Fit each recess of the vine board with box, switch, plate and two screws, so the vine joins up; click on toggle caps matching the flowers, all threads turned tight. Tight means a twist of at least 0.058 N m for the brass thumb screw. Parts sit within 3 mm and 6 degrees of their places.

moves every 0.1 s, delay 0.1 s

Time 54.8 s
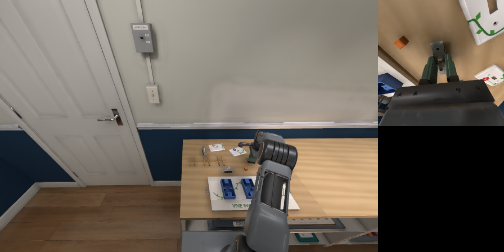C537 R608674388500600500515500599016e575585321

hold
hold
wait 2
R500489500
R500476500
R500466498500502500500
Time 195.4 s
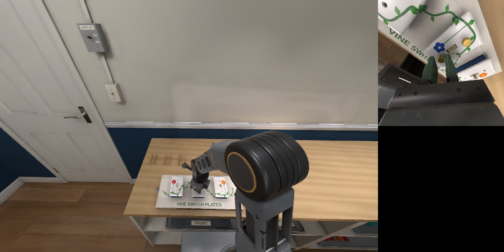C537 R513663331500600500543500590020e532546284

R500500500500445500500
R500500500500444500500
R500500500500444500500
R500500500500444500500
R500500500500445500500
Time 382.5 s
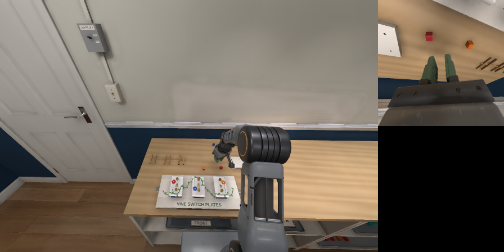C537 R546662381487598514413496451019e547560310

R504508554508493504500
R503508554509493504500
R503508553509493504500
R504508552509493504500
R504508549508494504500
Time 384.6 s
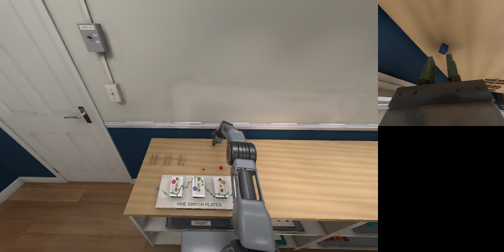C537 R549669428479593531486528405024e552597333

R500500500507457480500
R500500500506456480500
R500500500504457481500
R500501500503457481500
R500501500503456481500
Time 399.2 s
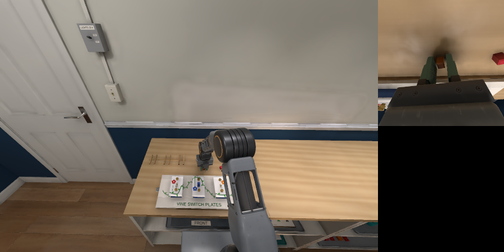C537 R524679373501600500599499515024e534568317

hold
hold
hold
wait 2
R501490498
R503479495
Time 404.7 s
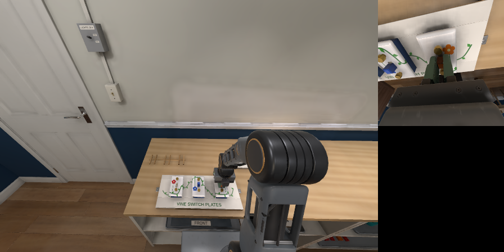C537 R544665338500600500600500499013e543547289

hold
hold
R500502500
R500504500
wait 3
R501500499500500500511
hold
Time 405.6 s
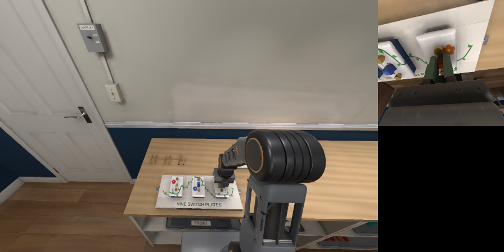C537 R544666338500600500600500499013e543547290

R500500500
hold
hold
hold
R500496500
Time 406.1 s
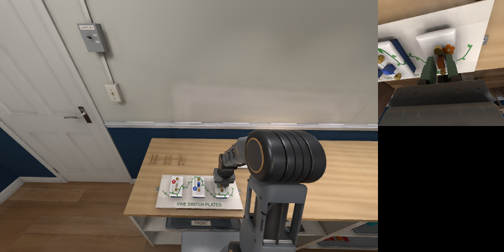C537 R544666338500600500600500499024e543547290

R500488500
R500478501
R500469502
R502473508500497500500
R505488517500493500500
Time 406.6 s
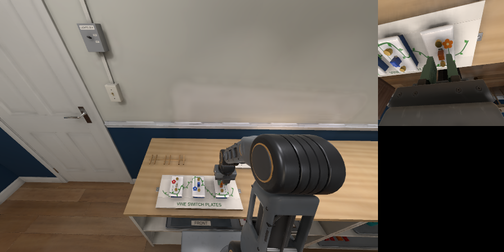C537 R544657339500600500600500499024e543544282

R508506527500490500500
R509518536500487500500
R510524540500486500500
R511526542500485500500
R511525540501485500500
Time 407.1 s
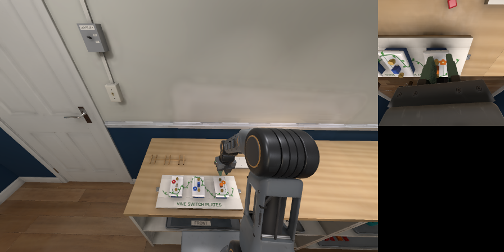C537 R548660354500600500598500519024e545550296

R510525539501485500500
R509521533501488500500
R507515524501492499500
R504508514500495499500
R501503505500498500500
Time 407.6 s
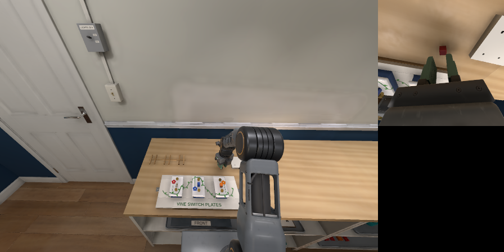C537 R553671373500600500591500542024e548563313

hold
hold
hold
hold
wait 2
R500500500500509500500
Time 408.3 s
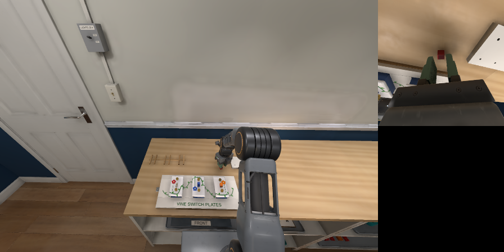C537 R553672375500600500590500544024e548564314

R500501500500519500500
R500502500500530500500
R500502500500540500500
R500501500500545500500
R500502501500546500500
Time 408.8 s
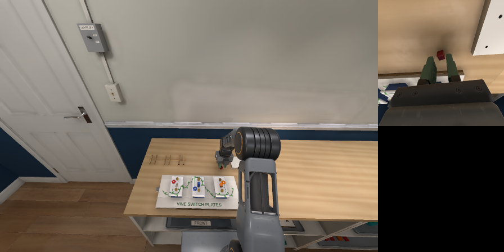C537 R553673375500600500600500501024e548565315

R500502501500546500500
R500502500500546500500
R500502500500546500500
R500503500500545500500
R500505500500536500500
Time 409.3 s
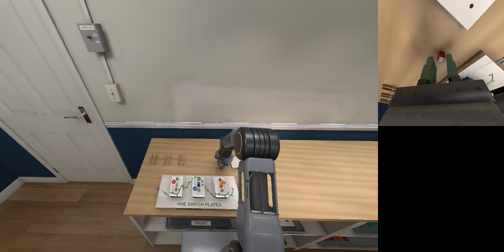C537 R553674375500600500565500424024e548565315

R500508500500525500500
R500511500501514500500
R500511500
R500507499500500500500
R500502500
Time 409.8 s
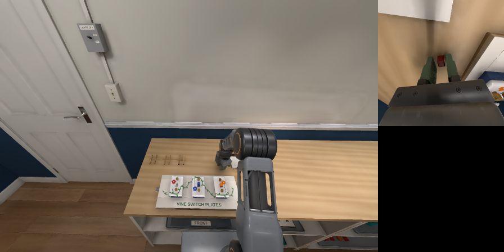C537 R553678375500600501528500404024e549568317

hold
hold
R500500500500500500476
hold
hold
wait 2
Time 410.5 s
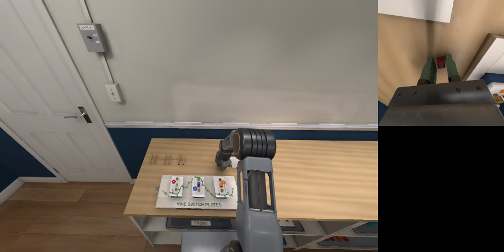C537 R553679375500600500529500404023e549568318

hold
hold
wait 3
R497490499500498500500
R492479496500496500500
R477476488500489500500
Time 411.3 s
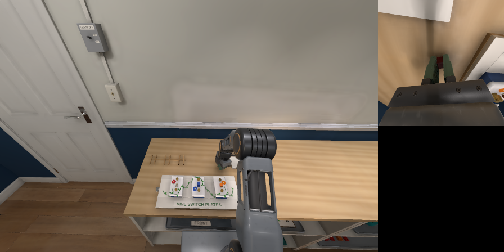C537 R553678375500600500530500405013e548567317

R463478481500481500500
R455481478500477500500
R454484476499476500500
R452485475499475500500
R452485476499475500500
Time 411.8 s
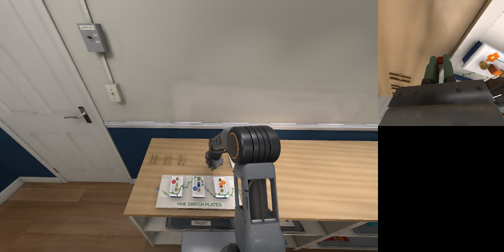C537 R534666365501600501560500420013e539557306

R453485476500475501500
R452485476500475501500
R451484475499475500500
R452485476499475500500
R453485476500475500500
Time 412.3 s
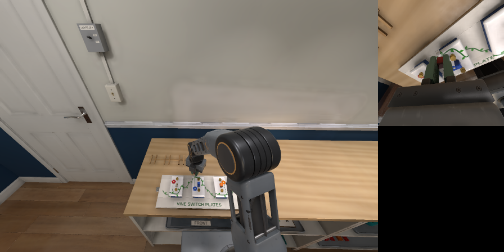C537 R507657351501600501590500457013e529550294

R453486476500476500500
R461496481499480501500
R472507487499486501500
R485517493500492500500
R495520497500497500500
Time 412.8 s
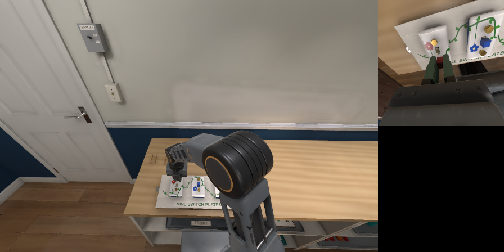C537 R485654340500600500600500495013e522549288

R499513500
hold
R501500500
hold
hold
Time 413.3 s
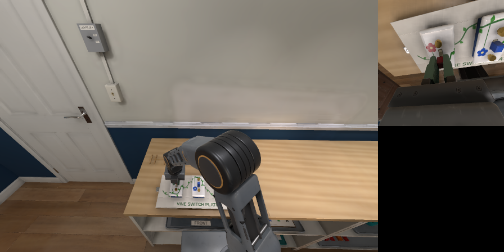C537 R484660339500600500600500498013e520551291

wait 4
R499503499
R498505499500501500500
R499505500
R501504501
R501504501
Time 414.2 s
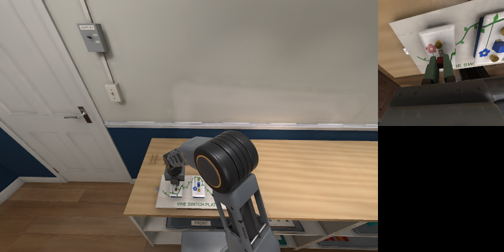C537 R484661339500600500600500497013e519552291

R500505500
R500506500
R500507500
R500506500
R500505500
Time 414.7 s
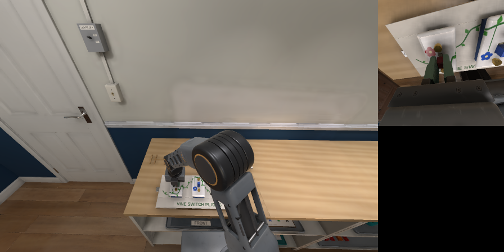C537 R484664339500600500600500497013e518553293

hold
hold
R500505500
R500507500
R500510500
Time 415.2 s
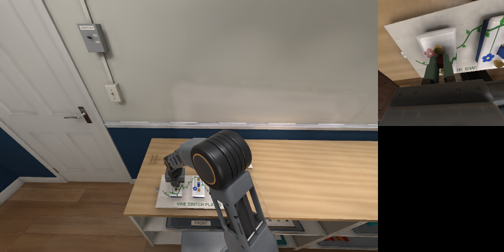C537 R484665340500600501600500497013e517554294

R500512500
R500513500
R500512500
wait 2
R500508500
R500504500
R500500500
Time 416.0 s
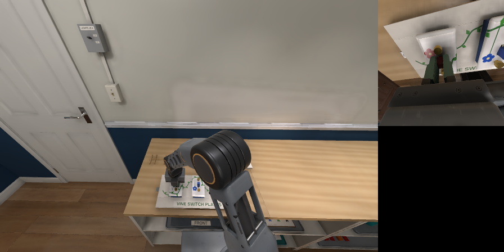C537 R484666340500600501600500497013e517554294

R500497500
hold
hold
R500499500
hold
hold
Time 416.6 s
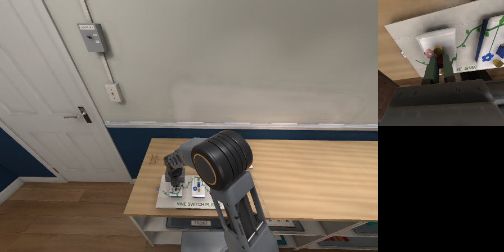C537 R484665339500600500600500497013e518553293

hold
hold
R500502500
R500503500
R500502500
hold
hold
R500501500500500500511
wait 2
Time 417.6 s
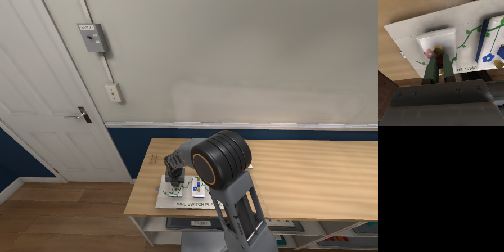C537 R484666339500600500600500497013e517554294

hold
hold
hold
R500496500
R500488500
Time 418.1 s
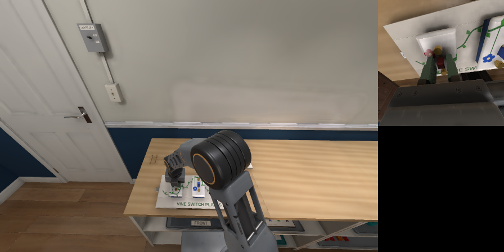C537 R484666339500600500600500497024e517554294

R504478498
R509469494
R516465490
R523465485
R527467482
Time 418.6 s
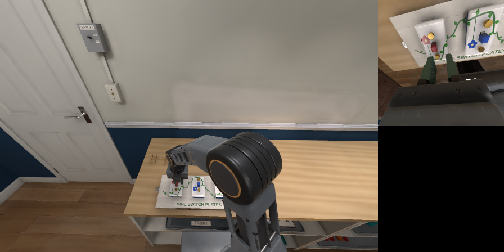C537 R489651336500600501600500497024e524547285

R528468482499500500500
R524473484
R517481489
R510489494
hold
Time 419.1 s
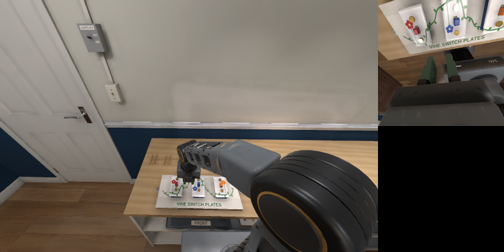C537 R501637328500600500600500497024e537541268

hold
hold
hold
R500500500500500500540
R500500500500500500540
R500500500500500500540
